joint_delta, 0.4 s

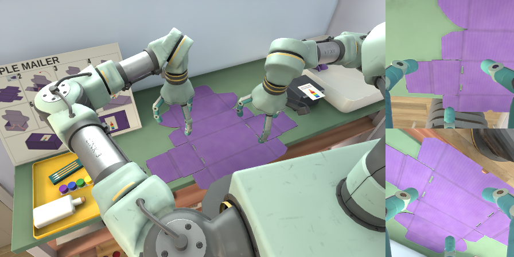R joints 93 29 -81 128 -134 124 132, 400 -94 144, 17 -2 -98, -23 97 -6, 102, tips 0 -58 146, 51 30 147, -51 30 147. L joints 91 31 -84 101 -128 119 -16, 493 129 123, -1 0 -100, 69 -73 0, 100, tips 0 58 147, 50 -29 147, -50 -29 147. Torso joints 316. Base. Camera -54 230 665, 67 -18 -73, -26 -97 0

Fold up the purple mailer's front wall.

R478460449559418484537485t500509500i494496500m506496500 L469457510417458501648485t500490500i494504500m506504500 B500500500
